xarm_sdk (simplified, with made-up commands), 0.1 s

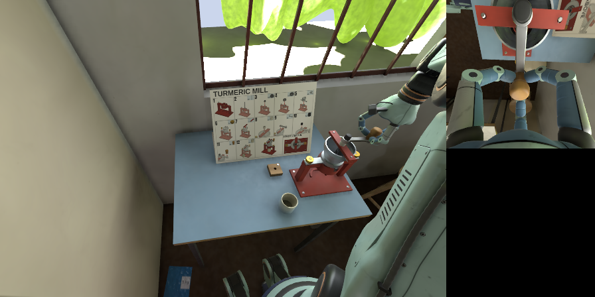R 279 -407 222, 3 12 -99, 76 -64 -6, 16, tips 0 -17 131, 13 7 132, -13 8 132. Base. Camera 49 183 676, 60 -22 -77, -35 -94 0
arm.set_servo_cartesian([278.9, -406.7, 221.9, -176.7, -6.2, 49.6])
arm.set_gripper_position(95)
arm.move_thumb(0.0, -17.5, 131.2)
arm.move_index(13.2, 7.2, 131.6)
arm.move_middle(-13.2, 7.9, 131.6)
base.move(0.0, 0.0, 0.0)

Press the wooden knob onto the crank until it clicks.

arm.set_servo_cartesian([278.3, -405.1, 216.1, -176.3, -7.4, 49.5])
arm.set_gripper_position(6)
arm.move_thumb(0.0, 2.1, 116.4)
arm.move_index(-13.8, -8.0, 105.7)
arm.move_middle(12.8, -8.2, 105.6)
base.move(0.1, 0.0, 0.0)
